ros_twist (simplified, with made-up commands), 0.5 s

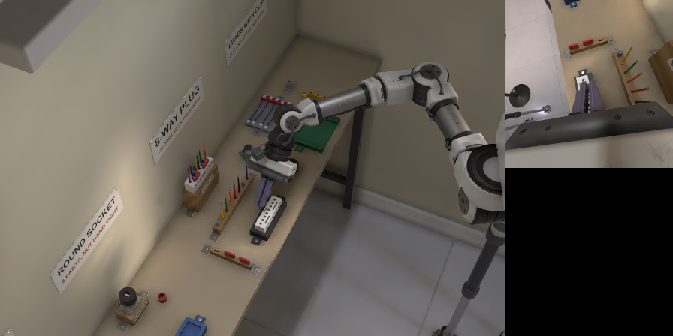R 750 -87 92, 25 59 -77, 92 -39 0, 4. Camera 596 928 1534, 10 -61 -79, -99 -13 -3

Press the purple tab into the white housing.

twist: {linear: {x: -0.015, y: -0.014, z: -0.025}, angular: {x: -0.01, y: 0.01, z: 0.07}}
gripper: {position: 0.000}
